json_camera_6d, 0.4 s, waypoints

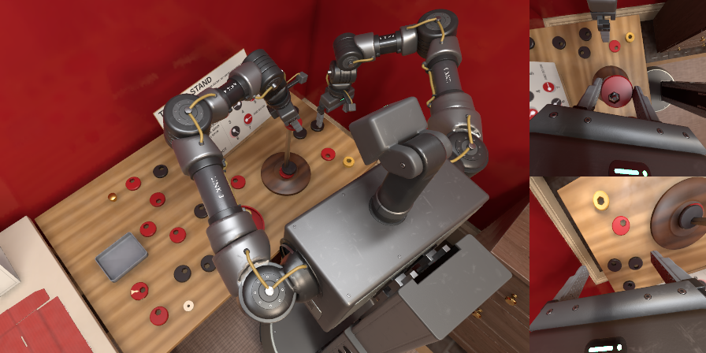R 241 -215 1318, 1 51 86, -82 49 -29, 110. L 91 -173 1144, 39 34 86, 35 81 -48, 54. Base. Camera 1210, -1 -51 -86
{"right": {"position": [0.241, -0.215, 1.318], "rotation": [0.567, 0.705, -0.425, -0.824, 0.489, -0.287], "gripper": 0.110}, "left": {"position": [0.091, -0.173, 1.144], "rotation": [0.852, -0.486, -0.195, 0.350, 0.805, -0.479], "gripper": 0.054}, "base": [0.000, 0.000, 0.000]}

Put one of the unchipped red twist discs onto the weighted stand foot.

{"right": {"position": [0.240, -0.215, 1.317], "rotation": [0.567, 0.706, -0.425, -0.824, 0.489, -0.286], "gripper": 0.110}, "left": {"position": [0.090, -0.171, 1.149], "rotation": [0.861, -0.468, -0.201, 0.325, 0.809, -0.490], "gripper": 0.044}, "base": [0.000, 0.000, 0.000]}
